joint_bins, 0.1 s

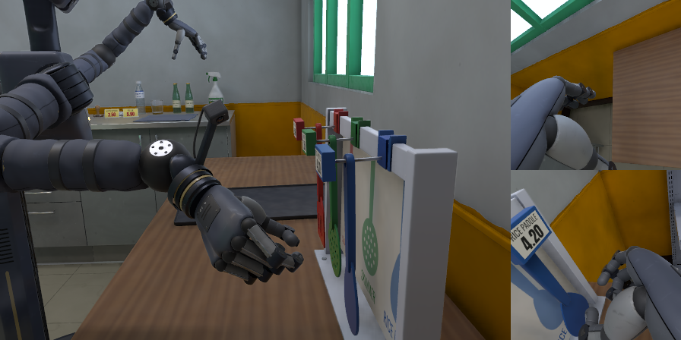R joints 115 124 -113 93 -160 44 -45, 292 -844 167, 77 -38 -52, -44 -90 1, 18, tips 17 24 106, 17 70 108, 6 43 74, -10 40 66, -22 39 60. L joints 120 57 -77 94 87 -97 37, 527 307 438, 0 0 -100, -100 0 0, 96, tips 15 12 123, 21 -106 124, 4 -106 125, -13 -107 122, -28 -104 102. Torso joints 646. Base. Camera 59 -1209 377, 42 87 -24, 90 -44 -3

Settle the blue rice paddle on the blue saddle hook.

130 124 126 124 128 128 129 48 128 128 128 128 128 128 128 128 128 128 128 128 128 128 128 128 128 128 128 128 128 128 255 128 128 128 128 128 128 128 128 128 128 128 128 128 128 128 128 128 128 128
